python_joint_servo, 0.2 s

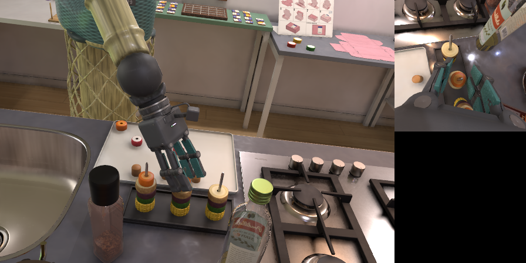R joints 120 8 12 74 14 -18 133, 1025 -145 114, 49 29 -82, 51 -86 0, 43. Torso joints 720. Base. Camera 1476 -419 592, -70 44 -56, 46 88 11
arm.servo_j([2.098, 0.133, 0.214, 1.290, 0.244, -0.316, 2.323])
arm.gripper.move(0.043)
torso.move(0.720)
base.move(0.000, 0.000, 0.000)

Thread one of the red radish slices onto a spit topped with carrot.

arm.servo_j([2.149, 0.143, 0.209, 1.357, 0.248, -0.299, 2.318])
